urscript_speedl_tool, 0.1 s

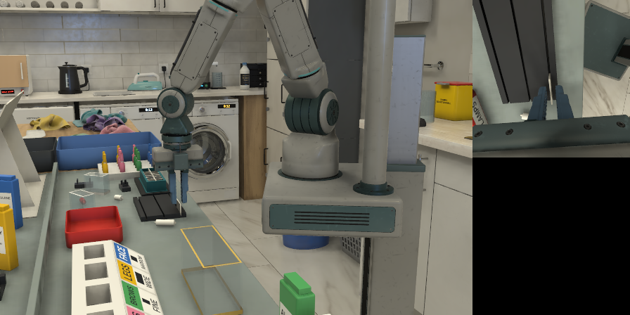R -138 340 1121, 0 100 0, 95 0 30, 13. Base. Camera 381, 0 21 98, 100 1 0

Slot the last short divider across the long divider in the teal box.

speedl(in_tool([0.002, 0.005, 0.008, 0.00, 0.00, 0.00]), a=5)
rq_move(254)
set_base([0.000, 0.000, 0.00])
